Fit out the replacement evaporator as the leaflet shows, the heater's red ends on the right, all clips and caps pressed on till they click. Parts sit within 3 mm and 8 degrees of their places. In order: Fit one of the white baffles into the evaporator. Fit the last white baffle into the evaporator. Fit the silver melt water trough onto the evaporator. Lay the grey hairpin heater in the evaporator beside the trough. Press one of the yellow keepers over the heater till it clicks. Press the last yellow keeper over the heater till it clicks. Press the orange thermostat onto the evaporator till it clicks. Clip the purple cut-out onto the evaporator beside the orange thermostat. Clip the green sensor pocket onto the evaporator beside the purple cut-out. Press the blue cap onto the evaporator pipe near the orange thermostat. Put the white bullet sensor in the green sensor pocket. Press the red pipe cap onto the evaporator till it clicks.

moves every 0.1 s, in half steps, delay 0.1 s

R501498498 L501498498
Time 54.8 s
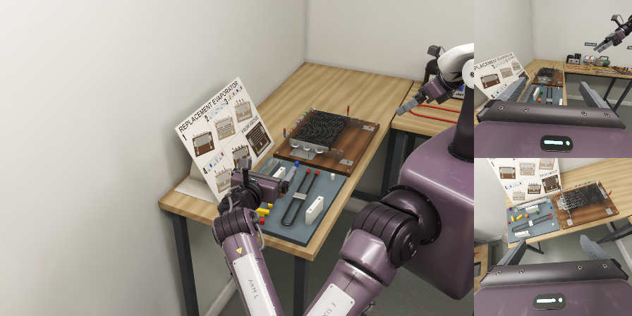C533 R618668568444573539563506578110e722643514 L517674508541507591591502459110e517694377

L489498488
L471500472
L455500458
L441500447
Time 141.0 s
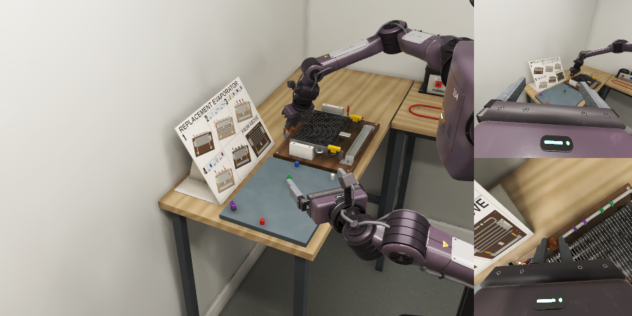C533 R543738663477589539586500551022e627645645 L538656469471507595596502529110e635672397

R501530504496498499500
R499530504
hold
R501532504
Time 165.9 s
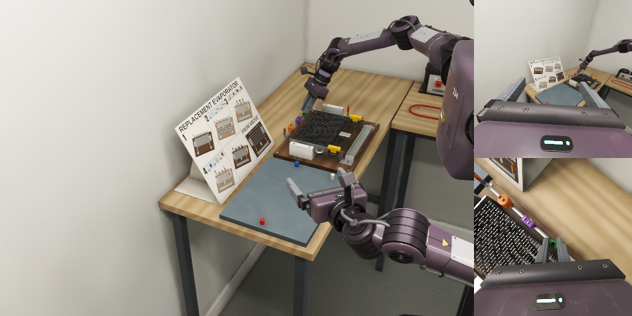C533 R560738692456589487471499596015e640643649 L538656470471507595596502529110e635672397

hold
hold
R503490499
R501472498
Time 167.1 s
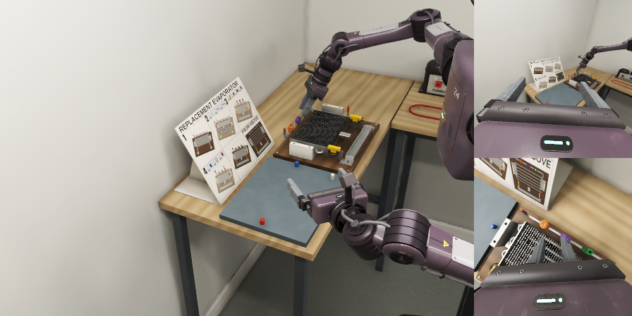C533 R554725667455589496490500599031e654639650 L538656469471507595596502529110e635672397

R483498404500518500500
R481504403498520499500
R481510403498520499500
R483518404498518499500
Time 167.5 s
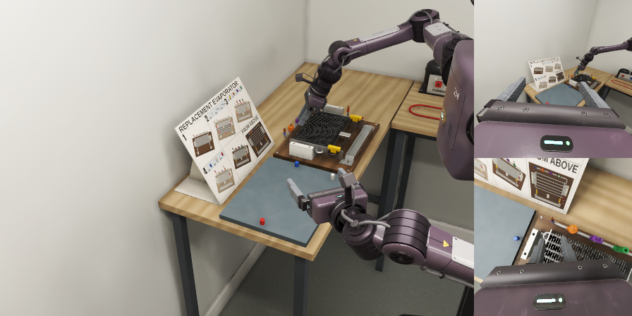C533 R550725646455589502504500600031e653639650 L538656469471507595596502529110e634672397

R483526408500518500500e442502496
R484534413501518498500
R485538424498516499500
R493548439498512499500
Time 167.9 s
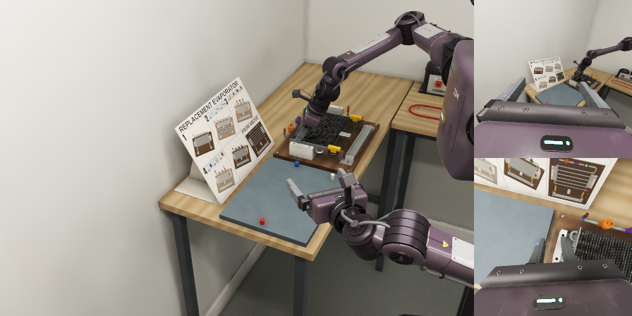C533 R546732626457590508518500598031e641640649 L538656469471507595596502529110e634672397

R495546456500508500500
R497538472500506500500
R499526485
hold
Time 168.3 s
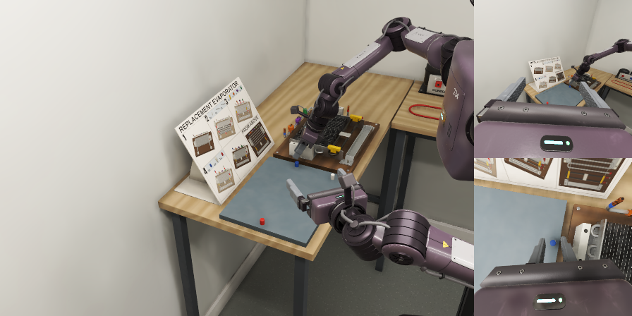C533 R544741617457590510524500597031e632644647 L538656469471507595596502529110e635672397

hold
R502498501
hold
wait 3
R501498503
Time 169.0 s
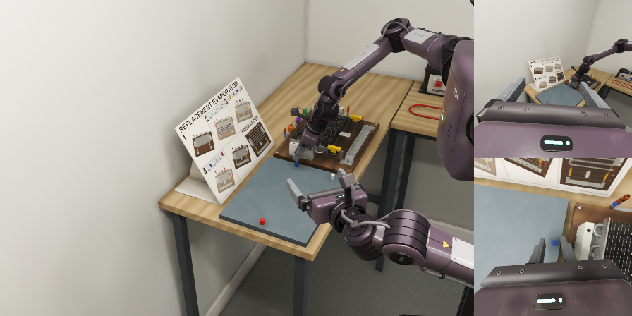C533 R544742617457590510524500597031e631644646 L538656469471507595596502529110e635672397

hold
hold
hold
R504512501
R504524499
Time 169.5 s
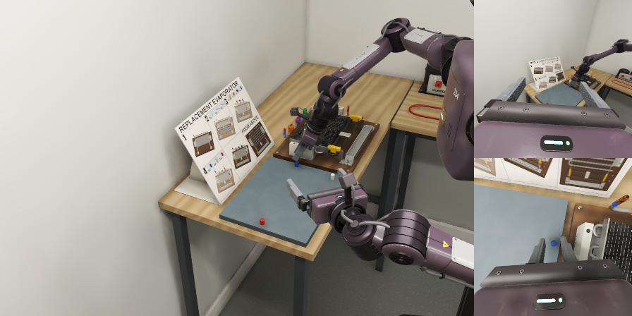C533 R544742617457590510524500597031e631644646 L538656469471507595596502529110e635672397

R504528499501500498500
R504528501
R504524501
R503518499
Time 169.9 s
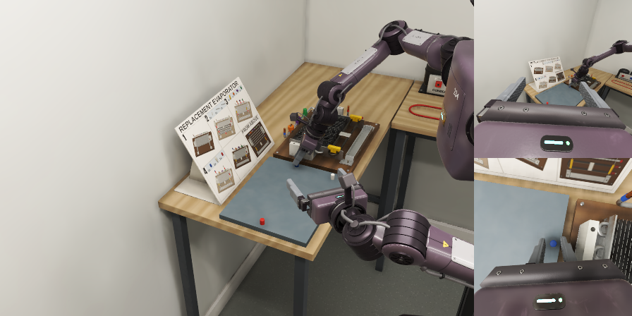C533 R544748617458590511524500597031e629646645 L538656469471507595596502529110e635672397

R502508501
hold
hold
hold
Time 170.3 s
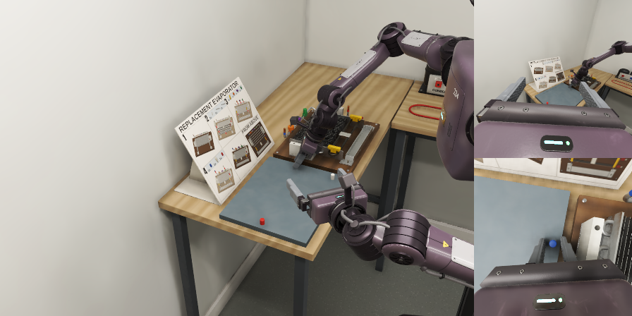C533 R544751617458590511524500597031e628647645 L538656469471507595596502529110e635672397

R502498501500500500469
hold
hold
hold
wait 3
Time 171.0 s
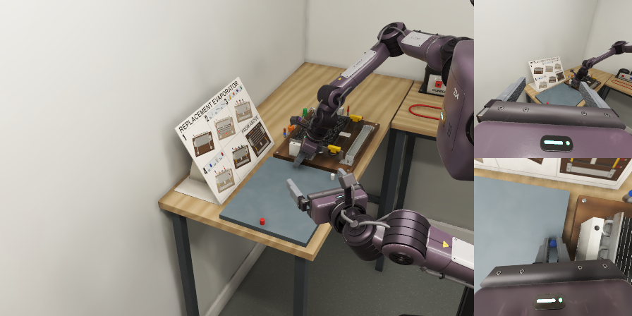C533 R544750617458590511524500597014e628647645 L538656469471507595596502529110e635672397

hold
R502496501
R502482501
R501464504499502502500
R500448513500504500500
R497434522500506500500
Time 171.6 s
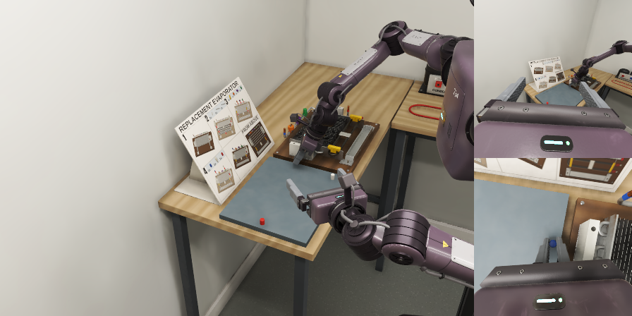C533 R544747618458590511525500597014e630646646 L538656469471507595596502529110e635672397

R491428541500510500500
R487428561500514500500
R483440579500518500500e507476504
R480456588500520500500
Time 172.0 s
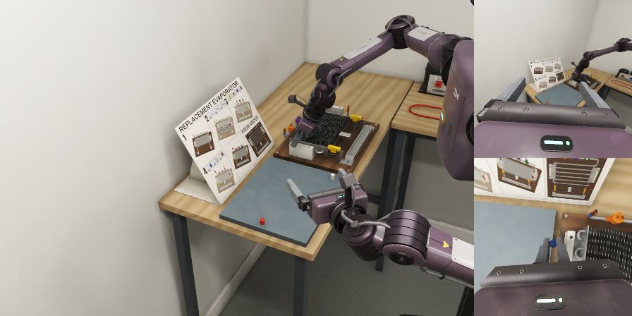C533 R542732626459590514532500595014e634642647 L538656469471507595596502529110e635672397

R479474584500520500500
R484492575500518500500
R488504557502512501500
R494510538502508501500
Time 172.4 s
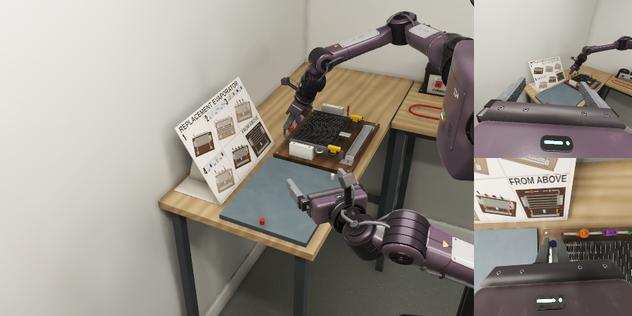C533 R537726644461590519545501589014e634639647 L538656469471507595596502529110e635672397

R498506518
R503502505500502500500
hold
R503498499
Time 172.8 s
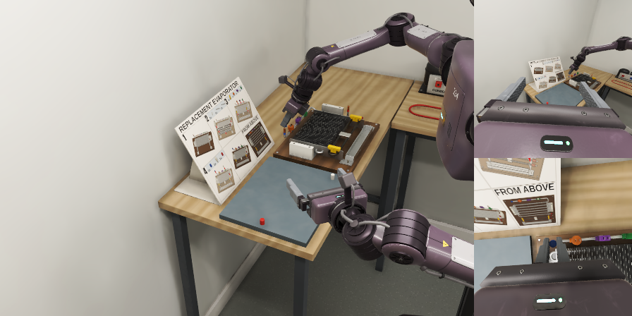C533 R536727650462590521548500587014e633640647 L538656469471507595596502529110e635672397

hold
hold
R500510500
R498522499
R500524500
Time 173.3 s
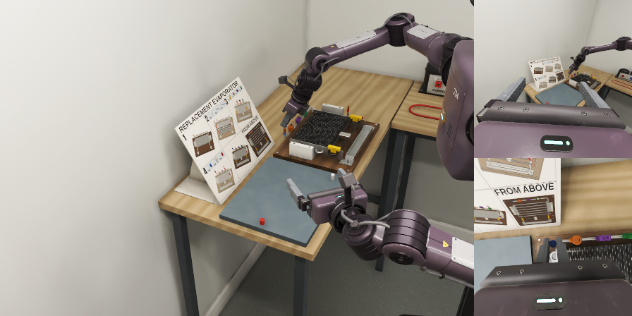C533 R536728650462590521549500587014e632640647 L538656469471507595596502529110e635672397

R500518500
R500518500
R500518500500500500500
R499526502499500497500
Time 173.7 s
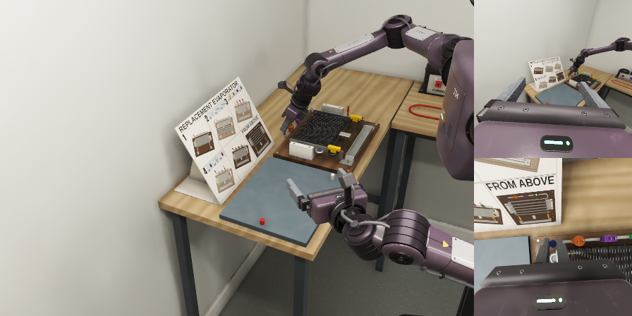C533 R536732650462590521549500587014e631642646 L538656469471507595596502529110e635672397

R497532503
R497534503
hold
hold
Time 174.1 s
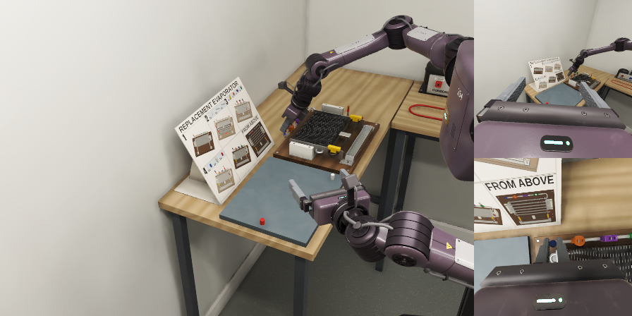C533 R536733650462590522549500587014e629642646 L539656468471507595596502529110e634672397

R499520502
R501508503500500500500
R500504500
R500500500
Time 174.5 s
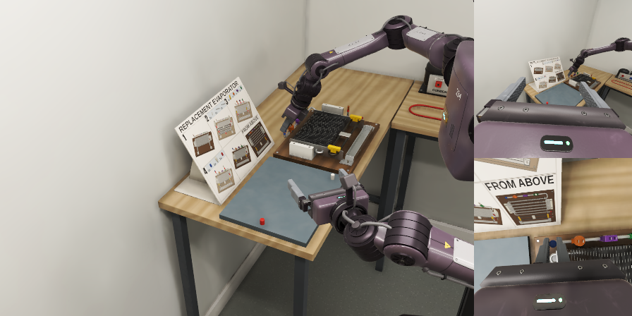C533 R536733650462590522549500587014e630642646 L538656469471507595596502529110e634672397

R500498500
R500496500
hold
hold
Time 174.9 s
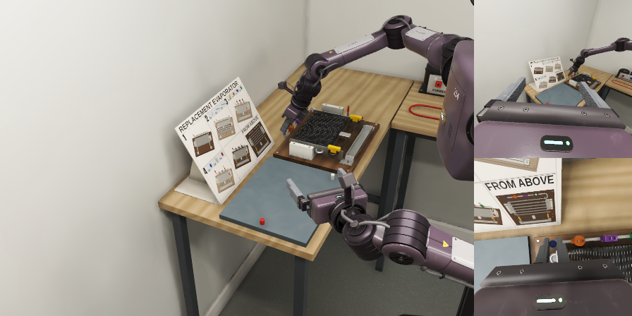C533 R536733650462590522549500587014e631642646 L538656469471507595596502529110e634672397

R501494498
hold
hold
hold
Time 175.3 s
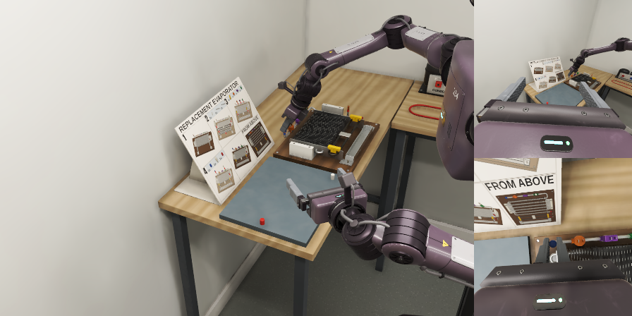C533 R536733650462590521549500587014e631642646 L538656470471507595596502529110e635672397

R503494499501500503515
hold
hold
R503496499
R504496499
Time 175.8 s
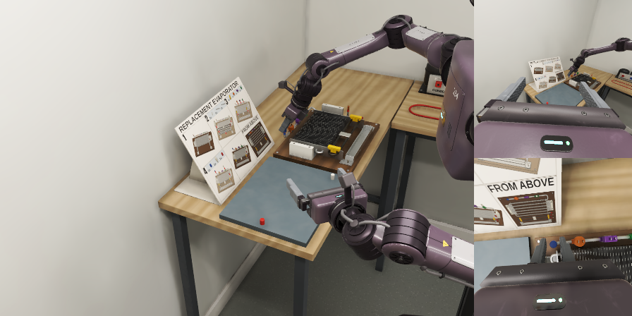C533 R535732650461589522549500587029e632642647 L538656469471507595596502529110e635672397

R504480499
R507464492501498498500
R523462469500492500500
R539472443500484500500
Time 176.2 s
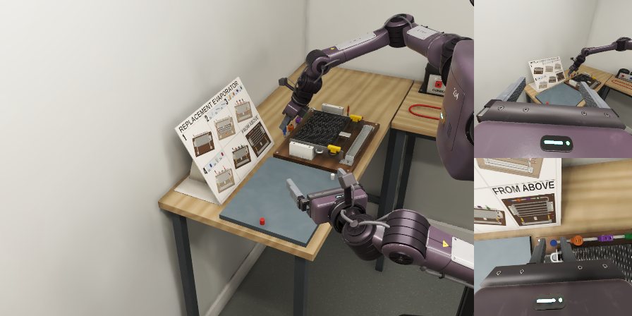C533 R536728649461590522549500587029e633641647 L538656469471507595596502529110e635672397

R553484427499480497500
R559496416499476497500
R562508411499474497500
R562516411498476499500
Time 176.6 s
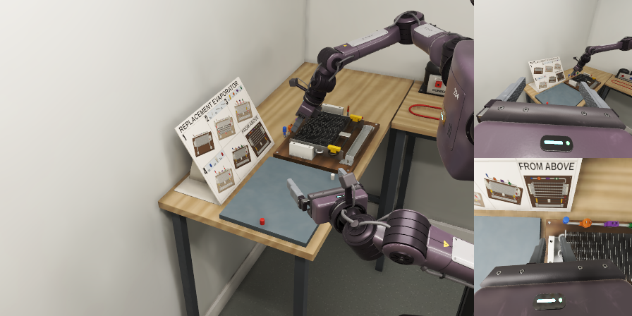C533 R546724634459590516535500594029e641639649 L538656469471507595596502529110e635672397

R562522413498476499500
R561526415501476498500
R559532416501476498500e501500503
R556536419498476499500
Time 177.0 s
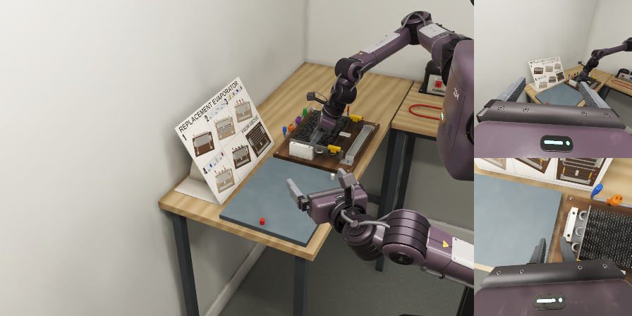C533 R560729615458590508517499599029e647640650 L538656469471507595596502529110e635672397

R549538432498480499500
R543542445499484497500
R530538459498488499500
R521534473500492500500
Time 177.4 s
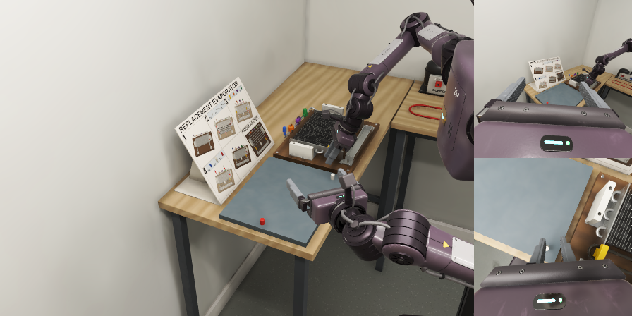C533 R570737599458591501502500600029e646642650 L538656469471507595596502529110e635672397

R513520487
R506506496
hold
hold
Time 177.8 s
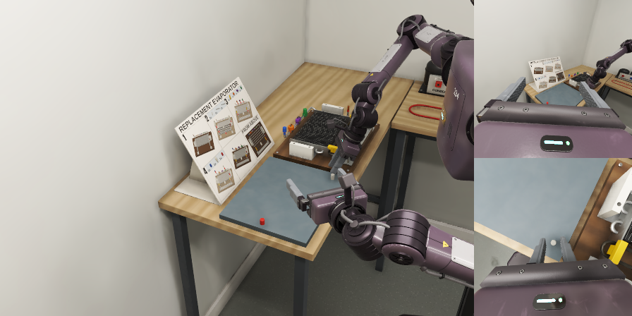C533 R573742595459591500498500600029e645644649 L538656469471507595596502529110e634672397

R502510501
R502522501498500499500
R502528501
R502526501
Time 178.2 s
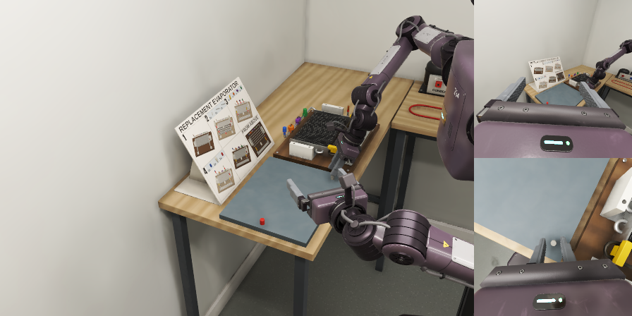C533 R573745595459591499498500600029e644644649 L538656469471507595596502529110e635672397

R502522501
R504518501
hold
hold
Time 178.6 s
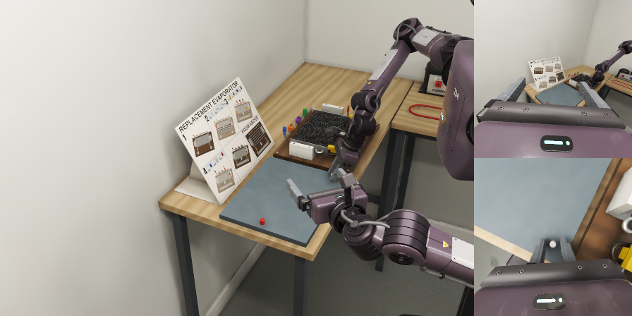C533 R573750596459591499498500600029e642646649 L538656469471507595596502529110e635672397

hold
R503500499500498500495
hold
R502500501500500500500
hold
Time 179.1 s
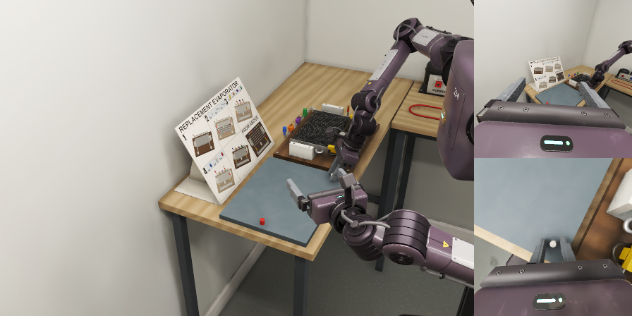C533 R573750595459591499497500600028e642646649 L538656469471507595596502529110e635672397

R502498501500500500495
hold
R502498501499500502495
hold
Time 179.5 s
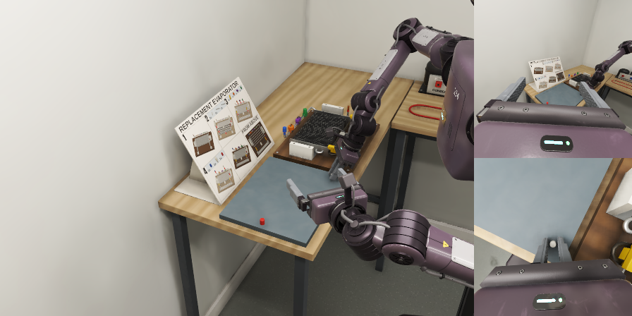C533 R573750595459591499498500600019e642646649 L538656469471507595596502529110e635672397

R504500501500500500496
hold
hold
R502500501500500500497
R502490501500500500497
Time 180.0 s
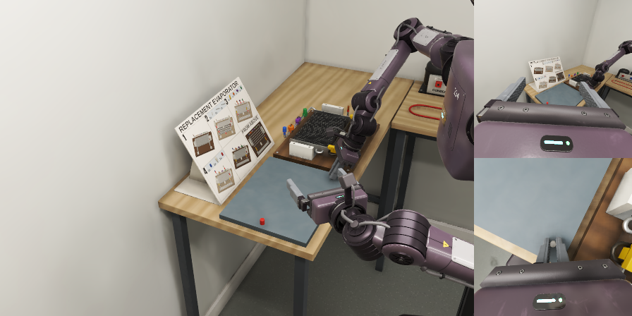C533 R573750596459591499498500600012e643646649 L538656469471507595596502529110e635672397

R502472501500500500497
R499454508500502500497
R499442523500506500497
R496438545500510500500
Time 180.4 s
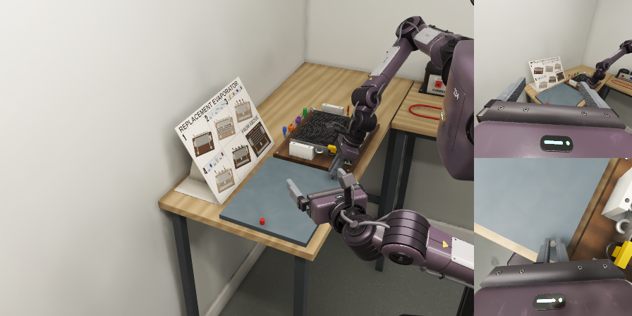C533 R573745596459591499498500600012e645644649 L538656469471507595596502529110e635672397

R492440571500516500500
R489448591500520500497
R488458601500524500500
R486468607500524500500
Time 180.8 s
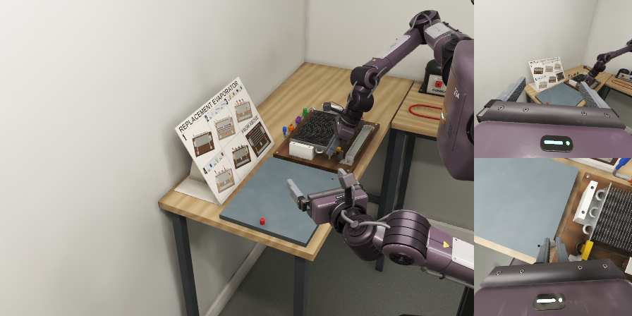C533 R571733608459591503508500600012e656640650 L538656469471507595596502529110e635672397

R486474607500524500500
R488478608500526500500
R488482608502526501500
R488486608502524501500
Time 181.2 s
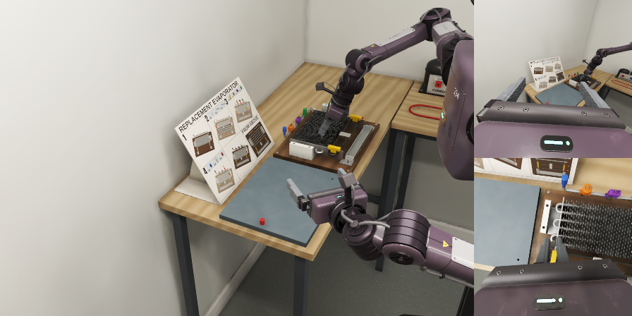C533 R568726634460591511528501596012e662638650 L538656469471507595596502529110e634672397

R488490610500524500500
R488494610500526500500
R488498610501526498500
R488498608502526501500
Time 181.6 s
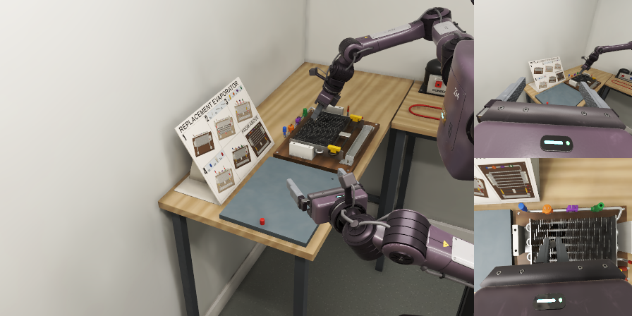C533 R564724658463591518546501589012e661638650 L538656469471507595596502529110e634672397

R489502606502524501500
R489506597502522501500
R489508585502520501500e454500500 Le496498499
R492510569500516500500
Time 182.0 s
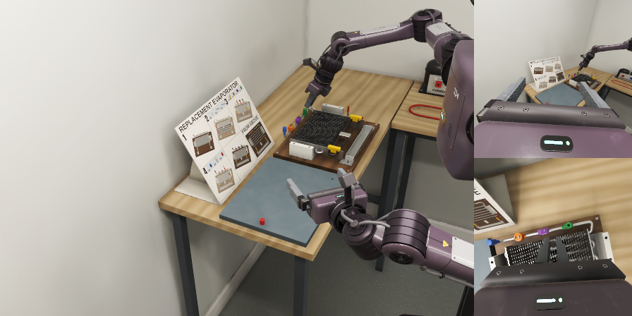C533 R561725682467591525562500579012e654639650 L538656469471507595596502529110e635672397

R495506553502512501500
R501510530502508501500
R501502511
hold
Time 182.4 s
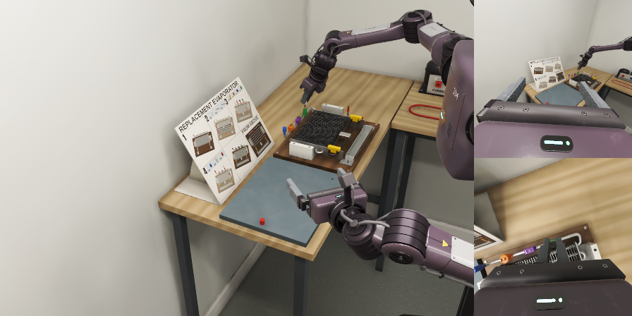C533 R560727694470591528569500573012e647639650 L538656470471507595596502529110e635672397

hold
hold
hold
hold
R501498496
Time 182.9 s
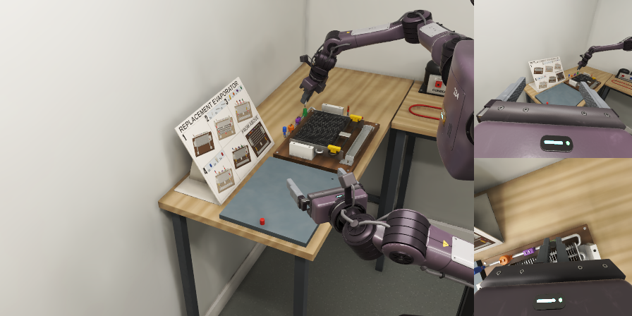C533 R560727694470591528569500572012e647639650 L538656469471507595596502529110e635672397

hold
hold
hold
R505508497
R505518497
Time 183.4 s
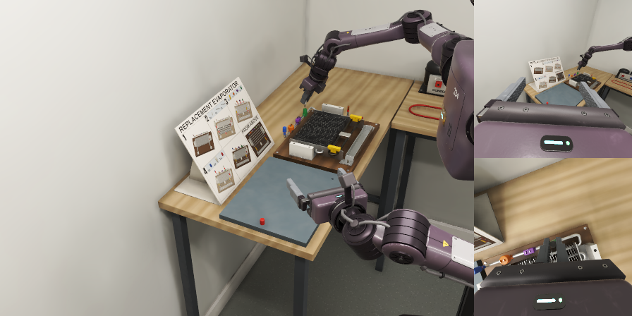C533 R560727694470591528569500572012e647639650 L538656469471507595596502529110e635672397

R505522497
R503520499
R501516498
R503512499
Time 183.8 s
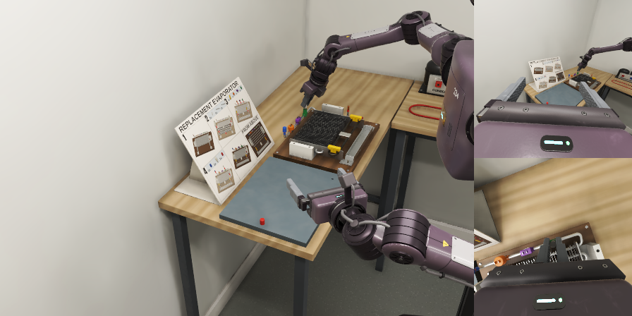C533 R560732694470591528569500572012e646640650 L538656469471507595596502529110e635672397

R503506499
hold
hold
hold
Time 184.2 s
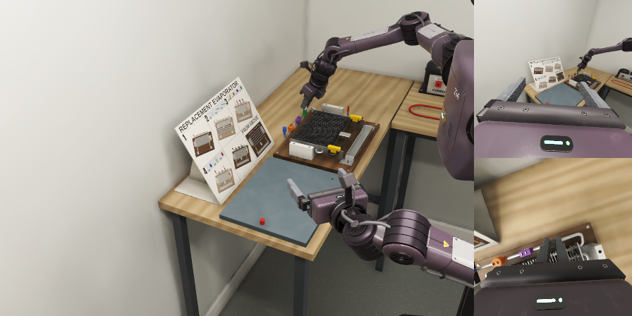C533 R560733694470591529569500572012e646641650 L538656469471507595596502529110e635672397

R503504499499500497519
hold
R503504499500500500500
hold
